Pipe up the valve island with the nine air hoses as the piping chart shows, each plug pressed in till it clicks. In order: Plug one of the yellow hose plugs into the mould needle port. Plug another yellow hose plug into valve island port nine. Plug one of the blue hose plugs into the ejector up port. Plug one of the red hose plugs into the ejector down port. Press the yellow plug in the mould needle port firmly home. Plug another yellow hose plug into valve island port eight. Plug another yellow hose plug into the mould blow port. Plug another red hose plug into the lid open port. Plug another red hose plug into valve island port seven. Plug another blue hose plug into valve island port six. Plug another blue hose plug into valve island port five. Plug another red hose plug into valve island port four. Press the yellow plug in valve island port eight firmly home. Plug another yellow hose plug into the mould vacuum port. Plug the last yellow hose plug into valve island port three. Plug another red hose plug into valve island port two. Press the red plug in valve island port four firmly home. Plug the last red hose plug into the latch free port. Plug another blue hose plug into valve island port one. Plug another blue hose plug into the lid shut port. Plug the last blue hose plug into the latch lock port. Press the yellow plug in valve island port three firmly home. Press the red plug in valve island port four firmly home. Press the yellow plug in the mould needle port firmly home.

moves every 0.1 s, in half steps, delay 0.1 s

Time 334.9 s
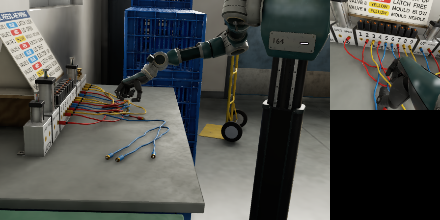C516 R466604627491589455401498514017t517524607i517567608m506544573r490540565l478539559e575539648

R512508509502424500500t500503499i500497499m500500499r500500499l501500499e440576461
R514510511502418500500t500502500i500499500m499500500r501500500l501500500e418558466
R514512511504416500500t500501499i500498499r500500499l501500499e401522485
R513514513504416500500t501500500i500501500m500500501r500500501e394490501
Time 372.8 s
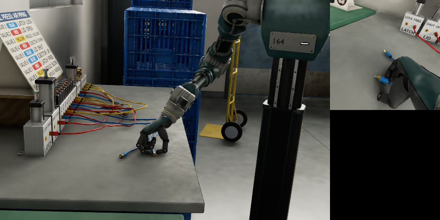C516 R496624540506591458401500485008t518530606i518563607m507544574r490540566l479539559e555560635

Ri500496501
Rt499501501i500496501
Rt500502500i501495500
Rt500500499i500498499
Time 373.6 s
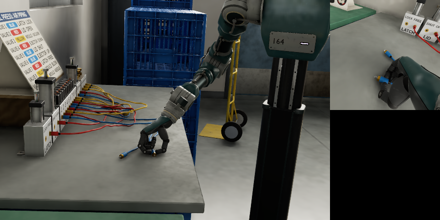C516 R496624540506591458401500485002t518534605i519558607m507544572r490540564l479539557e555560635

R500484502498500500500i501491496m500500497r500500497l500500498
R500470502492500500500t501508497i501492497m500500497l500500498e489478518
R500460504488500497500t500504498i500495498m500500497r500500497l500500498
R500454506486500497500t500503499i500496498m500500497l500501498
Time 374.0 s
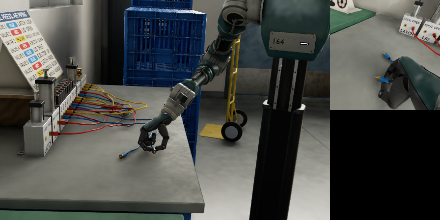C516 R496621540506590457401500485002t518534606i519557607m507544569r491540561l479540555e554558637

R500456506486500497500m500500497r500500497l500501498
R502472504m500500497r499501497l500501498
R502488500496500500500
hold
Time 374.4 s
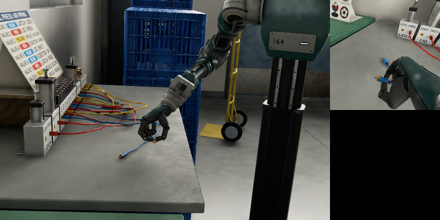C516 R496613542508586449401500485002t518534606i518558608m507544565r490541558l479541552e554552641

Rm500501499r500502499l500501499
hold
hold
R488498507502518500500t500505498i501494497
R471496515504536502500t501509495i502490494m500500501r500500501l501499501
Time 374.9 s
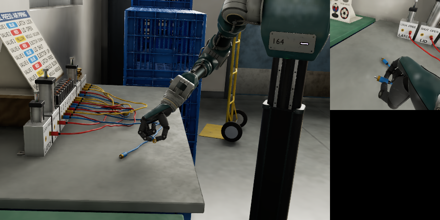C516 R496613542508586449401500486003t518534606i518558608m507545563r490543556l478542551e554552641

R457492522504556502500t501513493i503487492
R449492526506568502500t502516491i503485490m499500500e555572431
R441492529508578502500t502518490i504483489m500500499r500500499l500501500e509564432
R435490529508582502500t503521488i505481487l500501499e467556434
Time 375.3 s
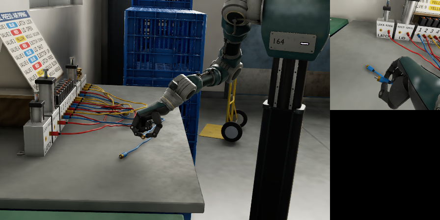C516 R486612547487587452403499525002t518534606i519557607m506545564r490543557l479541552e566564632

R432488531508584500500t503523485i505479484e456560422
R432488531508584500500t504525483i506477482
R435488529508584498500t504526482i506476481
R435490527508584496500
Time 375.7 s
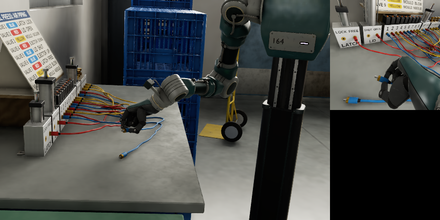C516 R473610553467589468427497568001t518535606i519557607m507545563r490542556l478542551e560575616

R429490527508584494500
R419494526506580494500
R405496522506566496500
R397502515504550498500
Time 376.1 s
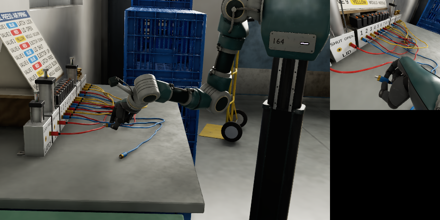C516 R456609560458591496480495598001t518536606i519557607m507545563r490542556l478542551e549585589

R394508507502530498500e397476435
R398512501502516500500e406470455
R406512500
R418512496
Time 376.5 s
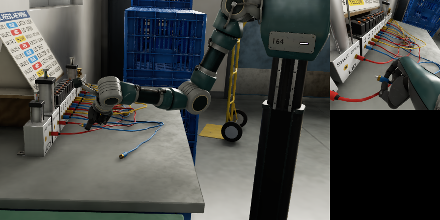C516 R435611562460591506499493600000t518536606i518557607m507545563r490542556l478542551e529581575

R434510497
R450508496
R472502499
hold
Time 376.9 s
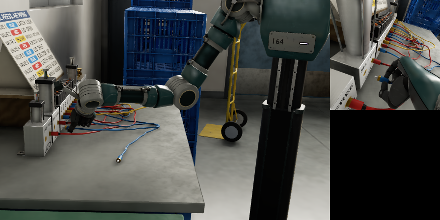C516 R422613562460591507499492600000t518536606i518557607m507545563r490542556l478542551e518576570

Rt503522485i505478483m500500499r499501499
Rt502518489i504481487m500501498r499501498l500501499
Rt501514492i503485490
Rt501511494i502487492r500501499
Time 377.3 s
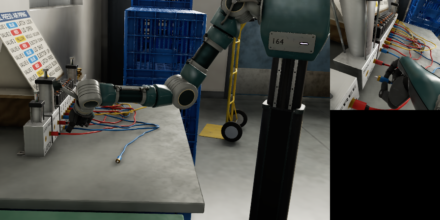C516 R422613562459591506499493600001t518535606i519557607m507545562r490543555l478542551e517576569

Rl500499500
hold
Ri499488492m500499501r500500501l500499501
hold
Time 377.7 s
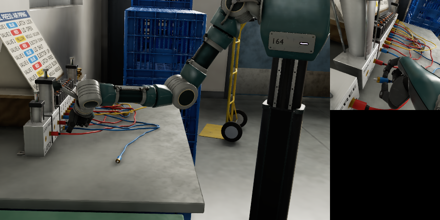C516 R422613562459591506499493600002t516535606i523556607m507546561r490544555l478542550e517576569

hold
hold
R502498500504506498500
R502496500510512498500t504512493i500488493l501500500
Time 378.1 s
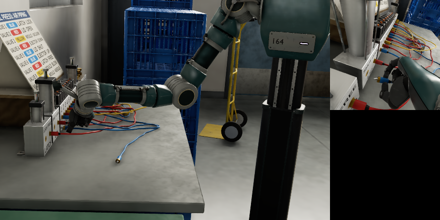C516 R422613562459591506499492600001t516535606i521557607m507545562r490544556l477542551e517576569

R502496498516518497500
R502496500520522497500
R500494500520522495500
R500494500518522495500
